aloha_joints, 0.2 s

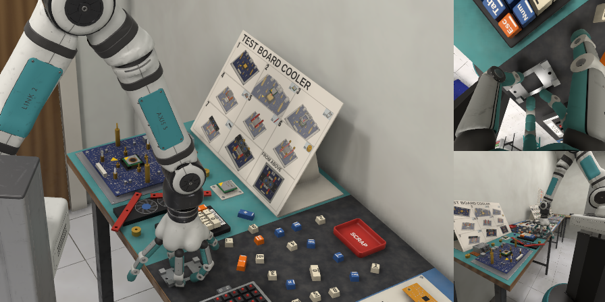R joints 67 23 137 0 20 79, 196 -321 14, 0 1 -100, -83 -55 0, 40, tips 0 -29 146, 98 -32 140, 15 24 145, -13 23 145, -97 -32 141. Torso joints 708. Base. Camera -953 -409 1085, 83 1 -56, 3 -100 4
[1.170, 0.410, 2.385, 0.004, 0.356, 1.382, 0.26, 0.000, -0.029, 0.146, 0.098, -0.032, 0.140, 0.015, 0.024, 0.145, -0.013, 0.023, 0.145, -0.097, -0.032, 0.141, 0.708, 0.000, 0.000, 0.000]

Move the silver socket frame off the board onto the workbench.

[1.170, 0.410, 2.385, 0.003, 0.356, 1.382, 0.36, 0.000, -0.036, 0.147, 0.110, -0.036, 0.131, 0.022, 0.030, 0.146, -0.022, 0.029, 0.147, -0.112, -0.037, 0.130, 0.708, 0.000, 0.000, 0.000]
